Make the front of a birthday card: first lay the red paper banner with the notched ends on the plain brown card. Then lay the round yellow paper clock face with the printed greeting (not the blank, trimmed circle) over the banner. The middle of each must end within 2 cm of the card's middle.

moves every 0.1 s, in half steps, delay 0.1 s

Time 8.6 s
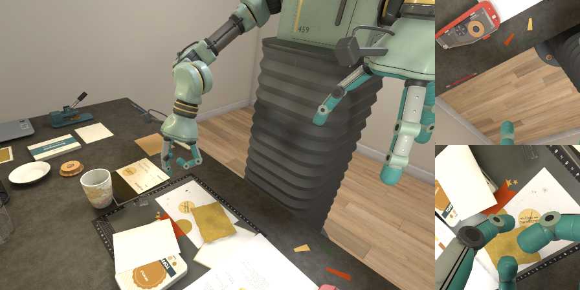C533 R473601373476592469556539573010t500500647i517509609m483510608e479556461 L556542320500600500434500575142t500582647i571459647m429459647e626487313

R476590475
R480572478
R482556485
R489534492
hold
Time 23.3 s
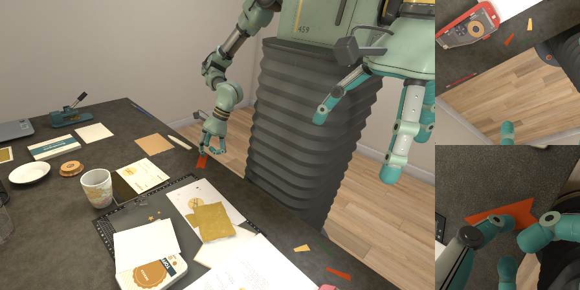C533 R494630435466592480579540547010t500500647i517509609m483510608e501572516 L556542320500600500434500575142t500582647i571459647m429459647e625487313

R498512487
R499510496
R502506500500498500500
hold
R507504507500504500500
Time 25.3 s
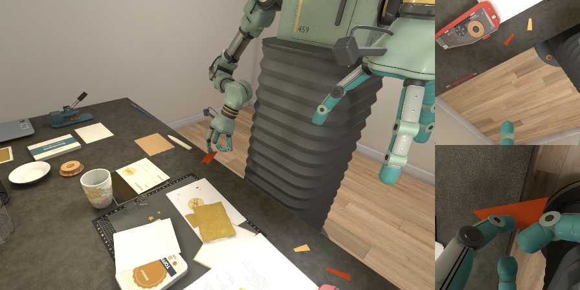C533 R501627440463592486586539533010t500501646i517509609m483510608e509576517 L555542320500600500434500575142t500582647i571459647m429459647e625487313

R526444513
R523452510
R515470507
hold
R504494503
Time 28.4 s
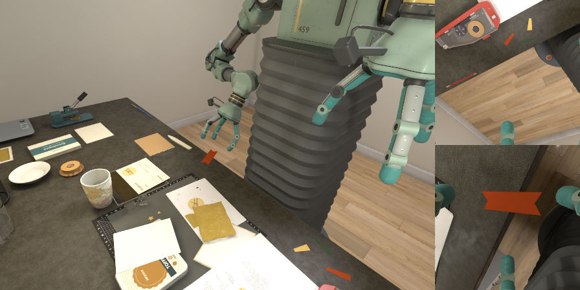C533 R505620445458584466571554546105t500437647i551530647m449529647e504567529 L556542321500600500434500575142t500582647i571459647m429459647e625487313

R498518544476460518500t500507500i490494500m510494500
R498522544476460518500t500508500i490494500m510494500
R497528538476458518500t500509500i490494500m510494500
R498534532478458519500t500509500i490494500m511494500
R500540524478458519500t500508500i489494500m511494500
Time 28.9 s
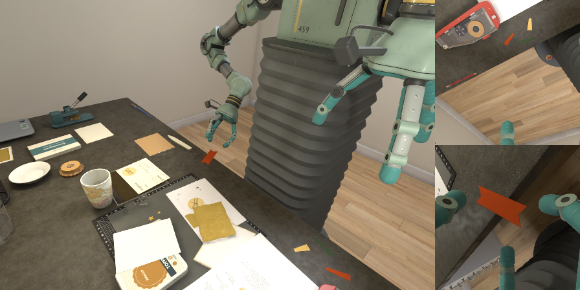C533 R504624453460572442549570553074t500449647i536521647m464521647e498552541 L556542321500600500434500575142t500582647i571459647m429459647e625487313

R501542516478460519500t500511500i489494500m511494500
R502540511478460519500t500512500i490495500m506496500
R501536506478460519500t500513500i495497500m505497500
R501530504478460519500t500513500i497498500m504498500
R501524504483468515500t500504499i494496498m507496498
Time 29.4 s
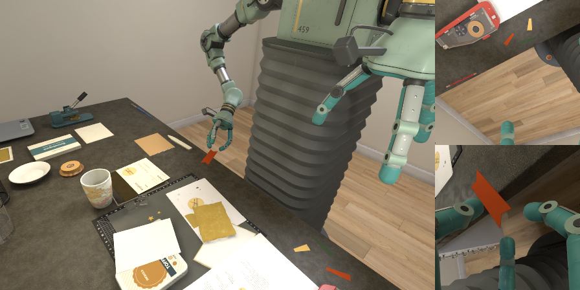C533 R504632455471557423524582552043t500466647i523514647m476514647e498549544 L555542321500600500434500575142t500582647i571459647m429459647e625487313

R502516502488476510500t500514495i481489491m520489491
Rt500505498i496497498m504498498
R502502500t500513496i489493494m512493494
Rt500497502i510506504m489506504
Rt500496503i510506504
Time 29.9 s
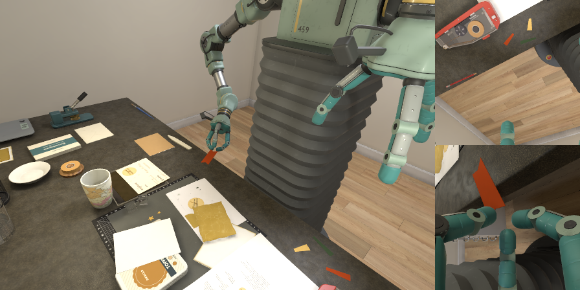C533 R504635455478550416513586549013t500481643i511506642m490506642e498550543 L555542321500600500434500575142t500582647i571459647m429459647e625487313

hold
hold
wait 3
R500496498
hold
hold
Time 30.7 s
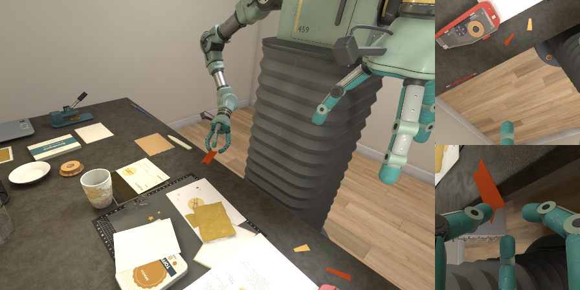C533 R504635455478550416513586549035t500475647i522512646m478513646e498550543 L555542321500600500434500575142t500582647i571459647m429459647e625487313

R502498500
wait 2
R499498492
R495496481
R492496466
R491494460
R493494462
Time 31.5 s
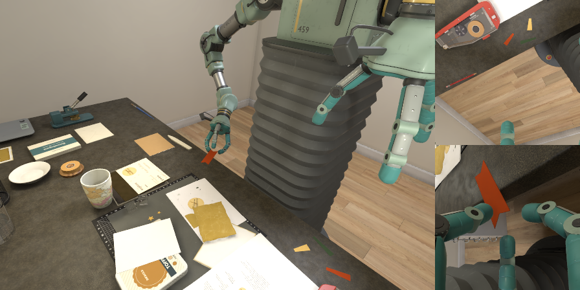C533 R504635452478550416513587549035t500475647i522512646m478513646e498551542 L555542321500600500434500575142t500582647i571459647m429459647e625487313

R495494473
R497496483
hold
hold
hold
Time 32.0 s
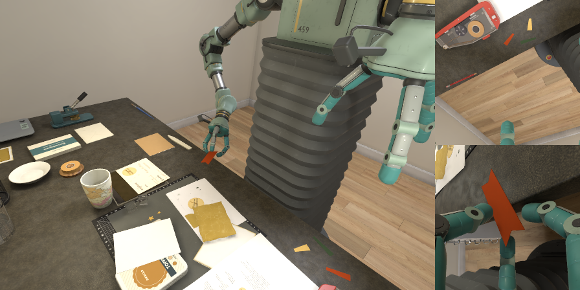C533 R502634446478550416513586549035t500475647i522512646m478513646e497553540 L555542321500600500434500575142t500582647i571459647m429459647e625487313

Rt500505500i497498501m503499501
Rt500506500m503498501
R502498502500500502500t500506500i496498500m504498500
Rt500506500i494497500m505497500
Rt500506500m505497500
R502498500t500506500i495497500m505497500
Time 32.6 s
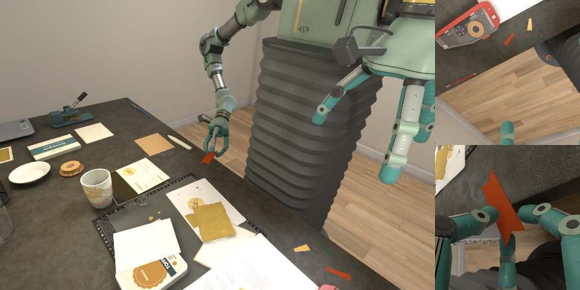C533 R502634446478550416512587549024t500482647i518510647m482511647e497553540 L555542321500600500434500575142t500582647i571459647m429459647e625487313

Rt500506500i495497500m505497500
Rt500506500i495497500m505497500
Rt500506500i494497500m505497500
Rt500506499i494497499m505497499
Rt500507499i494496499m506496499
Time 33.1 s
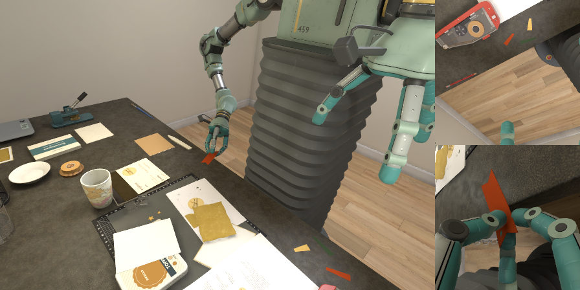C533 R502634446478550416512587549007t500491647i511506648m489507647e497553540 L555542321500600500434500575142t500582647i571459647m429459647e625487313

Rt500505499i493496499m506496499
Rt500502499i493495499m506496499
Ri497497498m507495498
Rt500507497i493495496m506496497
Rt500511495i489493493m509494494
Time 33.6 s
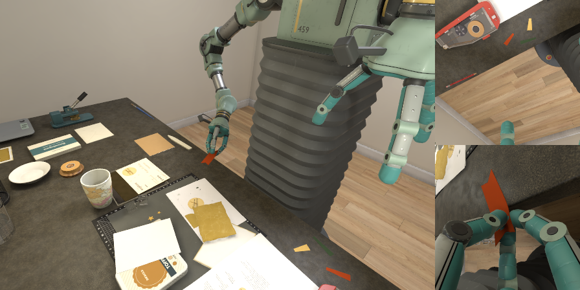C533 R502634446478550416512587548002t500491648i508505649m492505649e497553540 L555542321500600500434500575142t500582647i571459647m429459647e625487313

Rt500514494i485491491m513492491
Rt500514493i485490490m513491491
Rm513491491
hold
hold
hold
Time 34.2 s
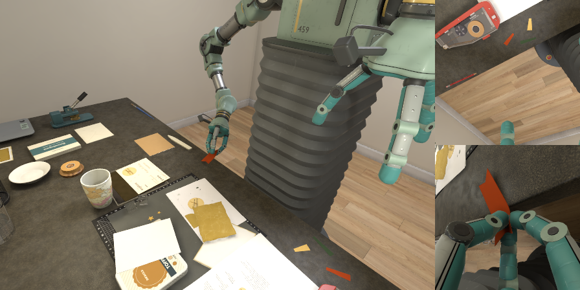C533 R502634446478550416512587548000t500493648i506505648m493506648e497553540 L555542321500600500434500575142t500582647i571459647m429459647e625487313

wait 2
R502486502
R502474500
R499454492
R497442483
R494438475
R495444473
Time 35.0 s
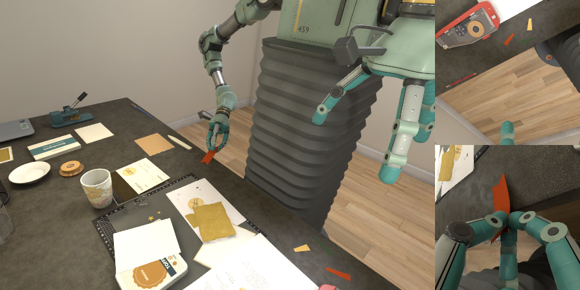C533 R502629445478550416512587549000t500493648i506506648m493506648e496550541 L555542321500600500434500575142t500582647i571459647m429459647e625487313

R496460479
hold
hold
hold
hold
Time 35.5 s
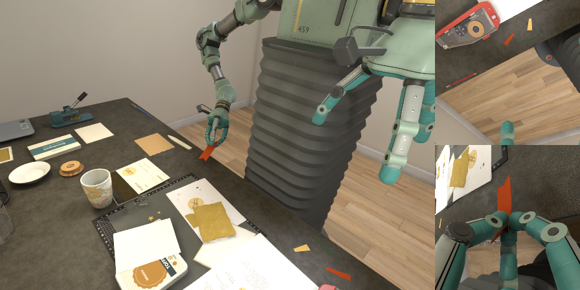C533 R501622442478550416512586549000t500493648i506506648m493505648e493548541 L555542321500600500434500575142t500582647i571459647m429459647e625487313

hold
hold
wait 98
R480496511500494500500
R458494521498490500500
R429492536500486500500
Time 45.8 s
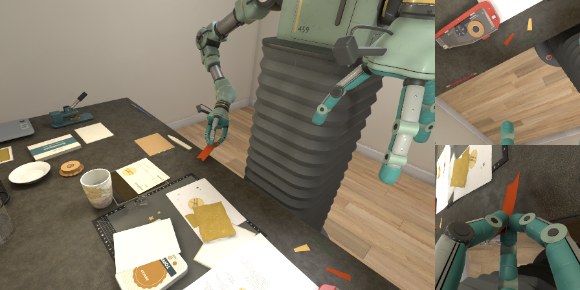C533 R500621442479550416512587549000t500493648i504507648m493505647e493547541 L556542321500600500434500575142t500582647i571459647m429459647e625487313

R410490547500484500500
R396490557500484500500
R384488561500484500500
R379488564500484500500
R377488565502484500500
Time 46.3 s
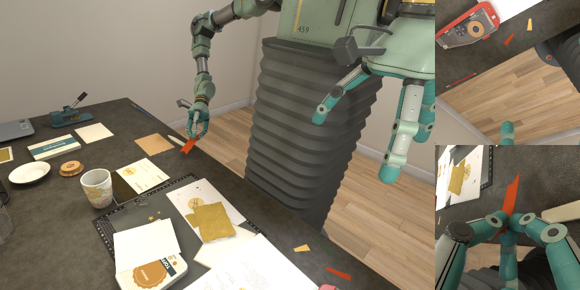C533 R481620452488549414506587549000t500493648i504507648m493505647e487535544 L555542321500600500434500575142t500582647i571459647m429459647e625487313

R377488565502484500500
R379488566502484498500
R381488564500484498500
R388492559500484498500
R401504541500484498500
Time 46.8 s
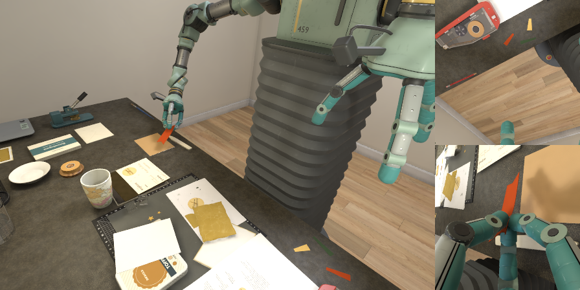C533 R456618465497550413500587550000t500493648i504507648m493505647e480526541 L555542321500600500434500575142t500582647i571459647m429459647e625487313

R417516522502484498500
R443524498502486498500
R468528484502486500500
R489520482
hold
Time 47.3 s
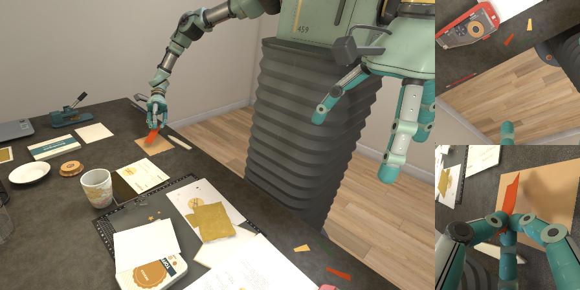C533 R442622468507550414496587550000t500493648i504507648m493505647e476533532 L555542321500600500434500575142t500582647i571459647m429459647e625487313

hold
hold
hold
hold
hold
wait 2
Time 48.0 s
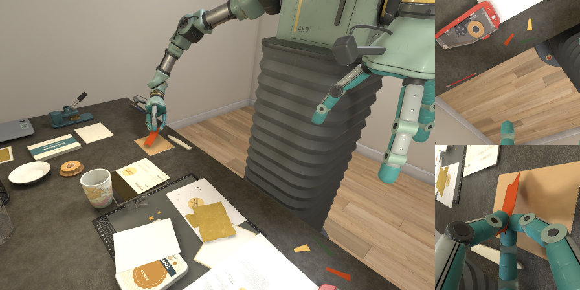C533 R442623467508550414495586550000t500493648i504507648m493505647e476535530 L555542321500600500434500575142t500582647i571459647m429459647e625487313

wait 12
R504508499
R504520499
R507528497
R504526499
R504520499i489489492
